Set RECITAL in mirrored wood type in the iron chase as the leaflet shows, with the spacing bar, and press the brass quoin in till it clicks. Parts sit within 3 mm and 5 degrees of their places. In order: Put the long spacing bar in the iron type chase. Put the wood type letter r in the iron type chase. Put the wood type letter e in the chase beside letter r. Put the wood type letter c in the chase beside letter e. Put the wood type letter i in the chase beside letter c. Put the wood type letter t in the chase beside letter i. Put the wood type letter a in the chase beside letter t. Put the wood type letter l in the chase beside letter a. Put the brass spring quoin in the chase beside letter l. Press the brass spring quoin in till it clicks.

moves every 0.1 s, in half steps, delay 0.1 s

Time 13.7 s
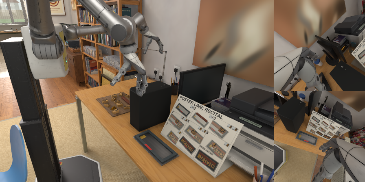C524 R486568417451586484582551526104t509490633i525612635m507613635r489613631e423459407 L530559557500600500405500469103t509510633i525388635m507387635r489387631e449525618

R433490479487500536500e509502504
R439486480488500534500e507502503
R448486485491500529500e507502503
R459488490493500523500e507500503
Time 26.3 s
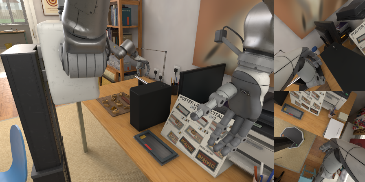C524 R537556328426561472557579522104t509490633i525612635m507613635r489613631e494453319 L511601556500600500411500455038t514477634i525423635m507422635r489456571e409523577

L458582567
L461582565499498498500
L464582566499496498500
L464582566e492526498
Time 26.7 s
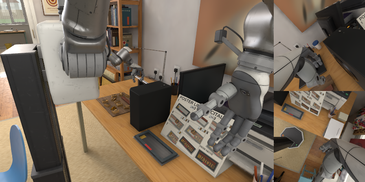C524 R537556328426561472557579522104t509490633i525612635m507613635r489613631e494453319 L502618571500600499411499454038t514477634i525423635m507422635r489456571e403526576

L464582566502498499500
L466582566502498499500
L465584568
L466584566502496499500
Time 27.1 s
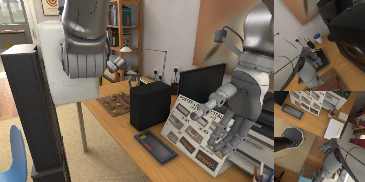C524 R537556328426561472557579522104t509490633i525612635m507613635r489613631e494453319 L495636586500600499412500452038t514477634i525423635m507422635r489456571e401534576

L466584566
L468582565
L470580562502498499500
L476578551
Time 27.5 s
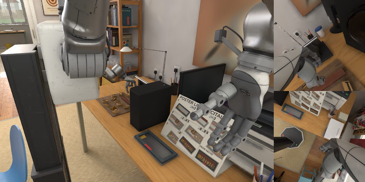C524 R537556328426561472557579522104t509490633i525612635m507613635r489613631e494453319 L487656602500600499413500451038t514477634i525423635m507422635r489456571e400552573

L481574541
L490560525502498499500
L495542510
L498524501
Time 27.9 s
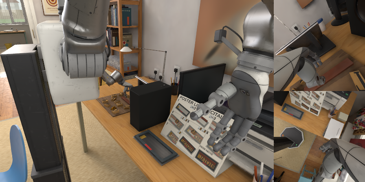C524 R537556328426561472557579522104t509490633i525612635m507613635r489613631e494453319 L484670610500600499413500450038t514477634i525423635m507422635r489456571e402565569

L499510498
hold
hold
hold
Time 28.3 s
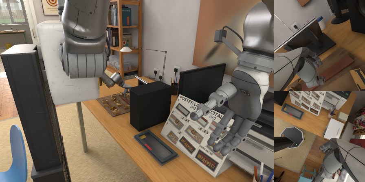C524 R537556328426561472557579522104t509490633i525612635m507613635r489613631e494453319 L484672610500600500414500450038t514477634i525423635m507422635r489456571e402566568

hold
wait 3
L494512494
L491524494
L491530494
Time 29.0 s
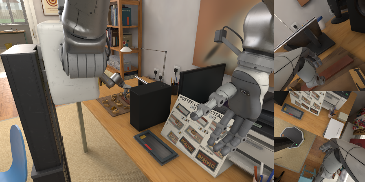C524 R537556328426561472557579522104t509490633i525612635m507613635r489613631e494453319 L483675609500600500414500450038t514477634i525423635m507422635r489456571e402568567

L493530497
L497528495
L499522498
L499514498
